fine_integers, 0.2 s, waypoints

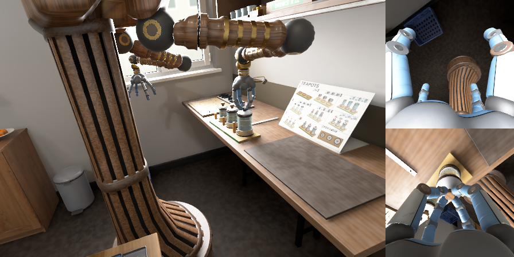R 613 -79 186, 1 0 -100, -97 24 0, 19, tips 0 -20 178, 20 0 178, 0 19 178, -19 0 178. L 267 688 209, 0 0 -100, 100 7 0, 195, tips 0 110 179, 110 0 179, 0 -110 179, -110 0 179. Base. Camera -200 -908 570, 45 80 -39, 84 -52 -12
61345,-7928,18567,-19269,24742,-30,1929,0,-1968,17826,1990,-31,17790,46,1921,17833,-1914,-22,17839,26706,68750,20870,-21361,-23018,-35,19540,0,10971,17885,10982,1,17879,-2,-10979,17881,-10983,0,17879,0,0,0

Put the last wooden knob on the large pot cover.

61284,-7976,18211,-13960,28096,-48,445,0,290,16456,-1101,61,15708,-48,-1362,15555,1290,-101,15645,26721,68741,20887,-21358,-23017,-33,19540,0,10971,17885,10982,0,17879,-1,-10982,17880,-10983,0,17879,0,7,1
